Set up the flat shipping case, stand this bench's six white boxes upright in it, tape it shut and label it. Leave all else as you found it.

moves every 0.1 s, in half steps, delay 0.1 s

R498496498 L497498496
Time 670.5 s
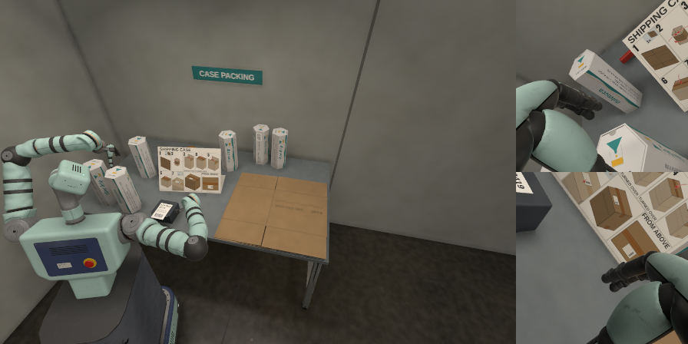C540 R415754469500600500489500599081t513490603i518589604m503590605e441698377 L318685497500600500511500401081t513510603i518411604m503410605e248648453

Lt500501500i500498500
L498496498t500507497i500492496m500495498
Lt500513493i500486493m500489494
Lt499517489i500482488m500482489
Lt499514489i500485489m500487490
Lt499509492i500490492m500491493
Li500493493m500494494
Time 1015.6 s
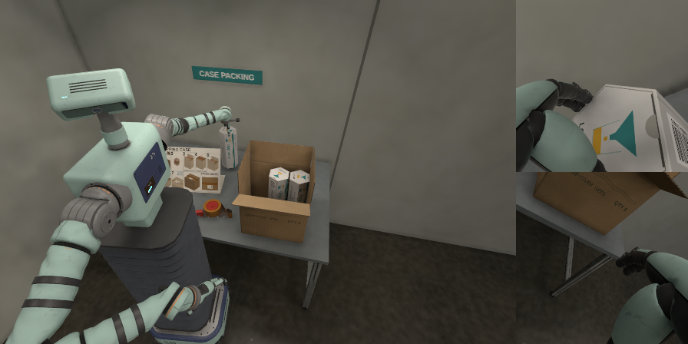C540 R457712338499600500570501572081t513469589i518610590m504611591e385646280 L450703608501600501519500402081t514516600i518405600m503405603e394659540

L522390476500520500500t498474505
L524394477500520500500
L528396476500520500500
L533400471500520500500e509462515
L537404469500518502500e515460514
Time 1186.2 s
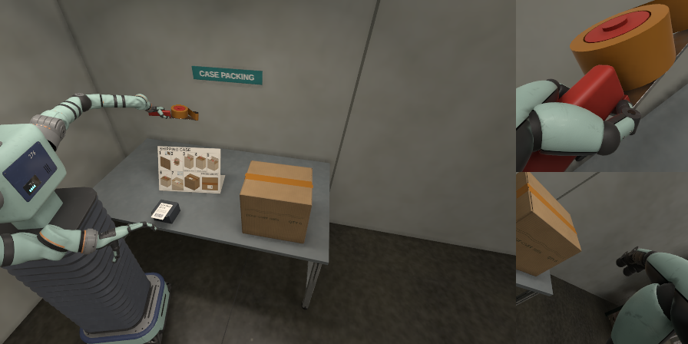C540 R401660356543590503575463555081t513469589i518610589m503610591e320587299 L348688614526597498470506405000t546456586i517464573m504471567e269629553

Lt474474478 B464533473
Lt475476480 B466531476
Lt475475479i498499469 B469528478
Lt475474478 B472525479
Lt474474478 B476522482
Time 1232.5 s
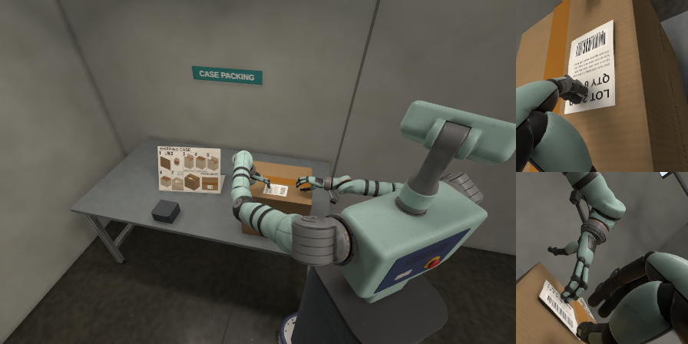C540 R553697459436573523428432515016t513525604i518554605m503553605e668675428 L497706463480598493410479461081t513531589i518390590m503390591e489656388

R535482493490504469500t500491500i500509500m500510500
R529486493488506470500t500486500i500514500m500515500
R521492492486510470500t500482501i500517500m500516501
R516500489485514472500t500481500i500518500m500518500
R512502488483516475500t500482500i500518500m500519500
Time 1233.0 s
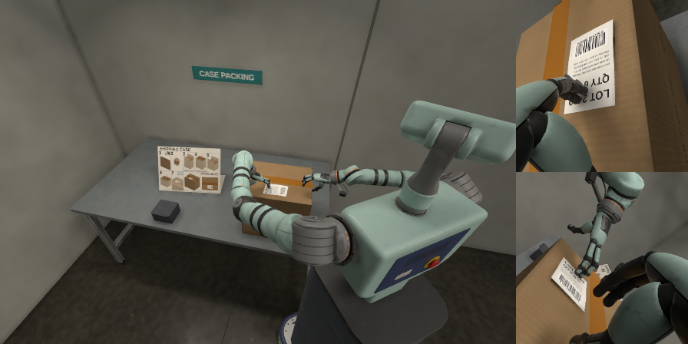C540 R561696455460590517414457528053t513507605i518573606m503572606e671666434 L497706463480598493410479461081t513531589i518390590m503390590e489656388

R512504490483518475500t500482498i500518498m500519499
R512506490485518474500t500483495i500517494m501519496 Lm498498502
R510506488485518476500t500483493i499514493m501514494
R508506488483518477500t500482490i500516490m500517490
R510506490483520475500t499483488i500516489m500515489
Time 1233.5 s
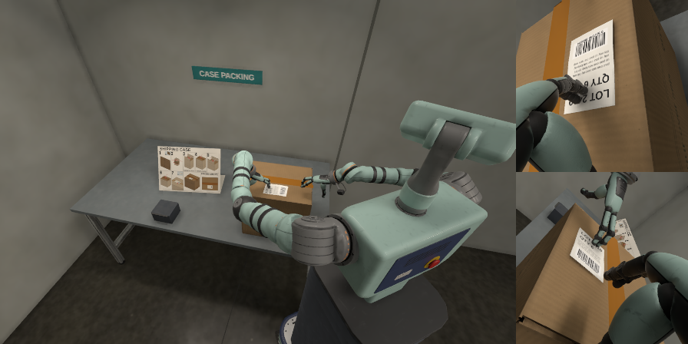C540 R565698451484599507414483548081t513480599i517596601m504598600e666665437 L497706463480598493410479461081t513531589i518390590m503389591e489656388

R510506490485520474500t500489491i500513490
R512508490485518474500i500510492m500506495
R512508490483518475500t500498497i500507493
R511508492483518477500i500506494
R507516495487514482500i500505494
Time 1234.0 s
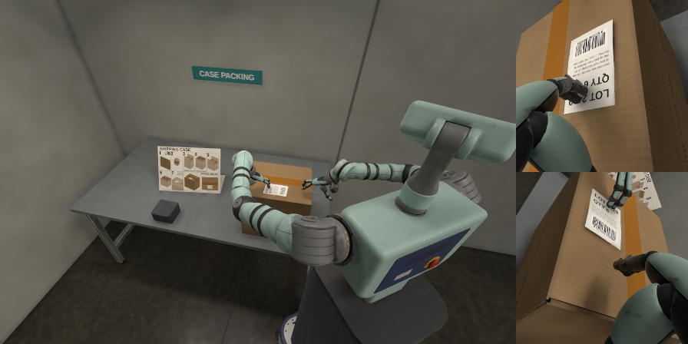C540 R568701448508599493423511563081t513469589i517609593m503610591e657662441 L497706463480598493410479461081t513531589i518390590m503389591e489656388

R506528497492508487500i501503496 L502512500
R504536499i501503496
R502538500i501502496 L508510501
R502524502500500500500 L527510503
Rm500501501 L548510505
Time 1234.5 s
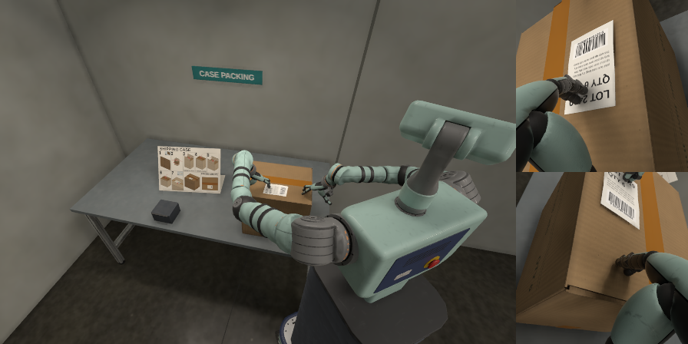C540 R569708447512599490426516566081t512468589i518612590m503611589e655665440 L499706463479598492410478461081t513531589i518390590m501390591e490656389

Ri500499499 L557512502m501498501
Ri500498501 L558512495
L557514489m502499501
Rm500499503 L556514485m505498501
R502508502 L549512479m506499501
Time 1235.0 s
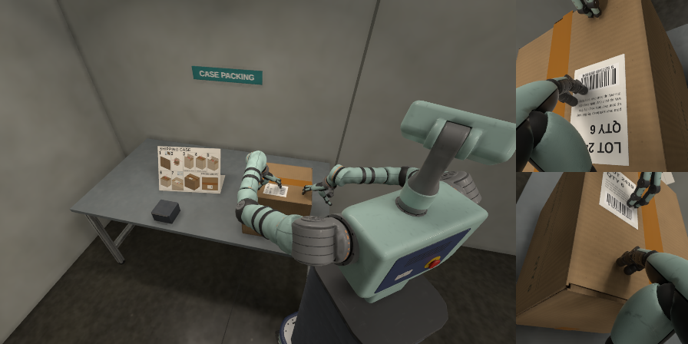C540 R569708447511599491426514566081t512468589i518610589m504611590e656665440 L514706461478597492411477461081t513531589i518390590m498387590e491660387

L536512473m507501502
L515510461m508503502
Rm499499503 L494510454m508504504
L470508471m507506505
Rm498499503 L450508493m506508506
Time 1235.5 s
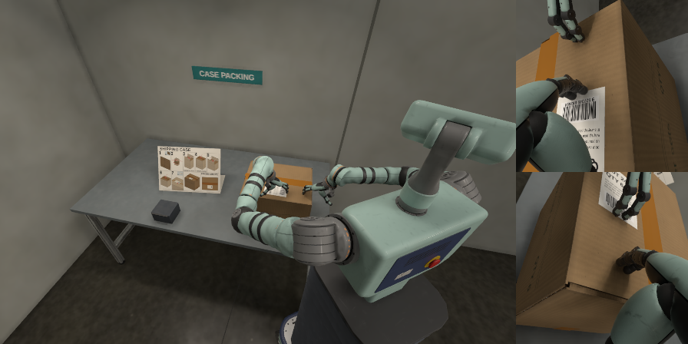C540 R569708447511599491426514566081t512468589i518610590m505612590e656665440 L517706453478597492411477461081t513531589i518390589m504381587e487663381

Rm498498503 L440508505m503512507
L437506510m501514508
Rm498497503 L437506512m498515508
Rm497497504 L437508512m497514508
Rm497497504 L437508512m496515508
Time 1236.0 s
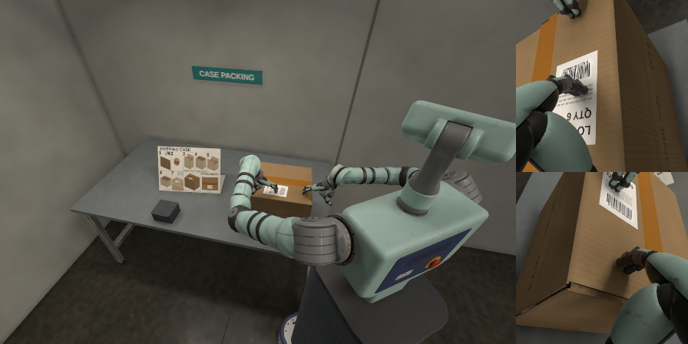C540 R569708447511599491426514566081t512468589i518610590m504612590e656665440 L502706456479597492410477462081t513531589i518390590m509384588e485660382

Rm497496504 L441508511m495515508
L461508507m495515508
Lm495515507
Lm496514507
Rm498495503
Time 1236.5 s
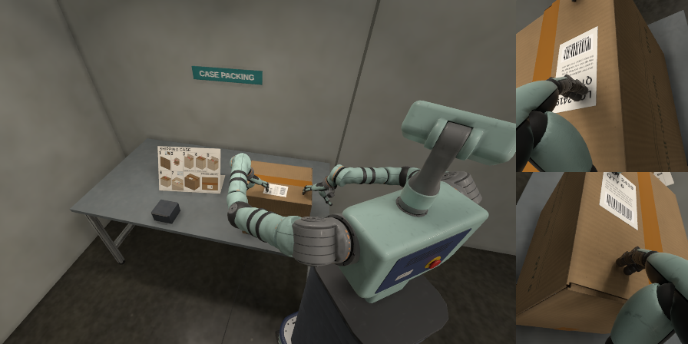C540 R569708446511599491426514566081t512468589i518610590m504612591e656665440 L495706457479597492410477462081t513531589i518390590m506390590e485658383

R501504504 L490502500m496512507
R500468502 L484468501
R499430496 L476430500m497509505
R500414478m500500499 L460414491m500495498
R503416459m501503498 L441418480m501490495
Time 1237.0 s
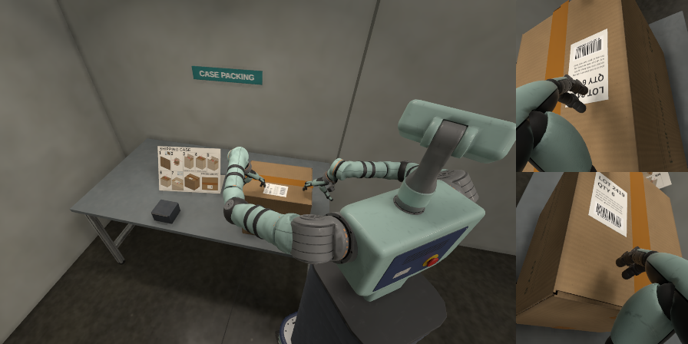C540 R569696446512599489426517566081t512468589i518610590m502607593e654658444 L488695458476597490411474462081t513531589i518390590m502400596e480651383

R505420450 L430424476m502489495
R505424448m501502498 L427428477
R503426451m501501499 L427430481m501497498
R502430457 L432434484m500499499
R502456475 L458460492
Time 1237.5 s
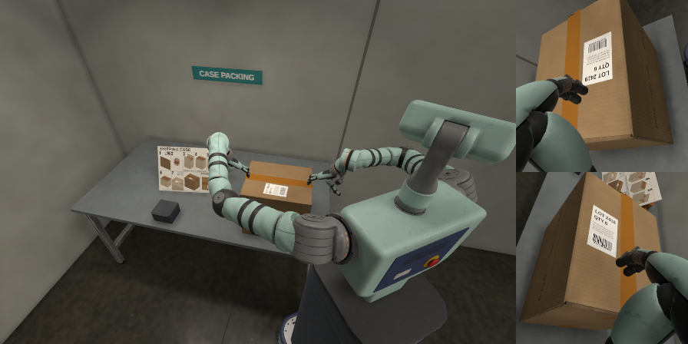C540 R569677433513599489427517566081t512468589i518610590m503610591e649643450 L468675452476597490411474462081t513531589i518390590m504389591e474639381

R502484491 L489486496
hold
hold
L504496497
hold
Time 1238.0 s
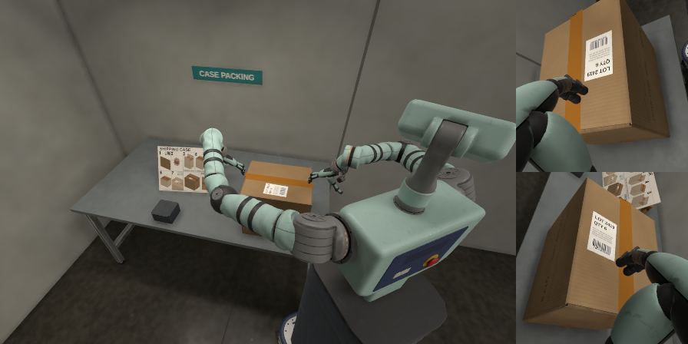C540 R570675432513598488427517566081t512468589i518610590m503611591e649641451 L467674452476597490411474462081t513531589i518390590m504389591e474638381

hold
R502498498
hold
hold
hold
hold
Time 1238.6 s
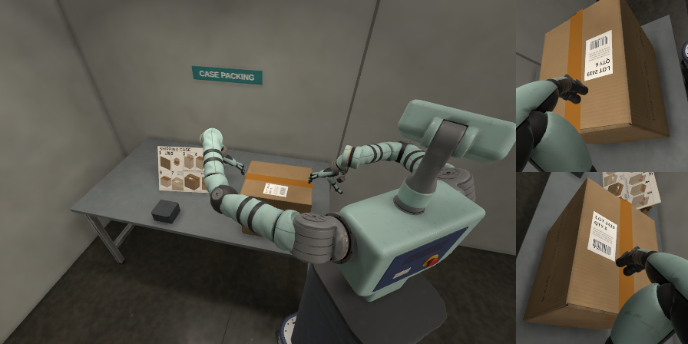C540 R569675432513598488427518566081t512468589i518610590m503611591e649641451 L467674452476597490411474462081t513531589i518390590m503389591e474638381

hold
hold
hold
hold
hold
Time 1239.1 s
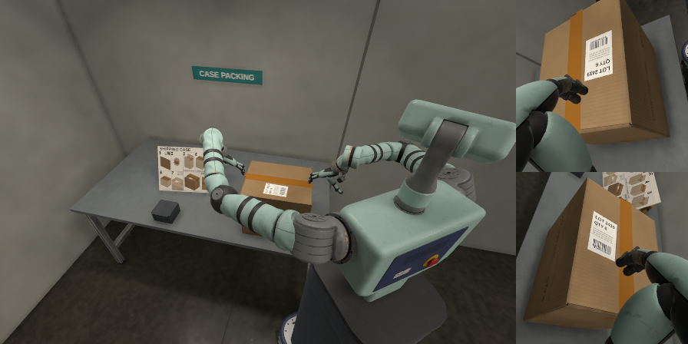C540 R570675432513598488427518566081t512468589i518610590m503611591e649641451 L467674452476597490411474462081t513531589i518390590m504389591e474638381

done
